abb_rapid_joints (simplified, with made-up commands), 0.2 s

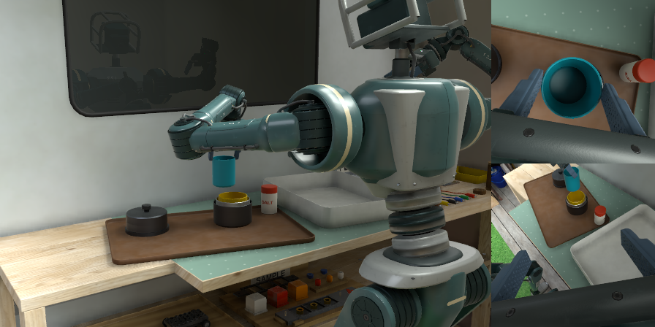R joints 92 104 -46 123 -40 75 -26, 302 -293 1272, 47 68 -57, 85 -53 7, 110. L joints 80 32 -70 90 -117 83 38, 594 121 1041, 45 -13 -88, -29 -96 -1, 71. Torso joints 417. Base. Camera -766 927 1338, 82 -53 -20, -55 -84 0
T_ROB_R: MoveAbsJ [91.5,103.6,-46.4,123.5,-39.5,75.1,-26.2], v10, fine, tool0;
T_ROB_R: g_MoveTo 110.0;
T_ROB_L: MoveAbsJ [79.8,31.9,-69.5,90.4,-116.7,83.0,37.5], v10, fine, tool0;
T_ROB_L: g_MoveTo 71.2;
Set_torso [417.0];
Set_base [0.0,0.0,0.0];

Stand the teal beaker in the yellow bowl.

T_ROB_L: MoveAbsJ [79.3,31.8,-69.6,94.0,-116.6,84.0,40.1], v150, fine, tool0;
T_ROB_L: g_MoveTo 63.0;
Set_base [-0.2,0.2,0.0];
